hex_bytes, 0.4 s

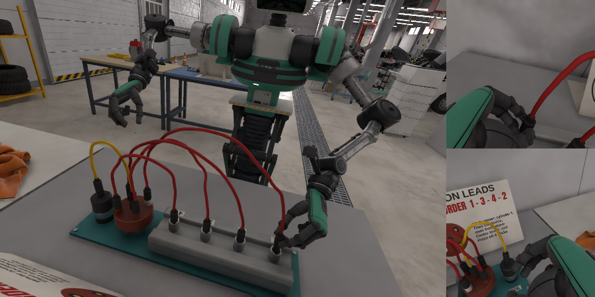R -246 267 598, 39 75 -53, -80 0 -59, 25, tips 15 27 124, 24 67 126, 6 67 125, -10 40 66, -21 39 60. L 184 401 337, -71 69 -14, -19 1 98, 2, tips 24 -42 122, 23 -70 127, 5 -48 120, -10 -43 56, -22 -42 51. Base. Camera 523, 6 48 88, 99 -11 0

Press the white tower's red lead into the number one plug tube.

800800800800800800BE180080080080080080080080080080080080080080080080A7DB839800800800FFF8077F37F97FF8127FC7FF8137F4800800800800800800800800800
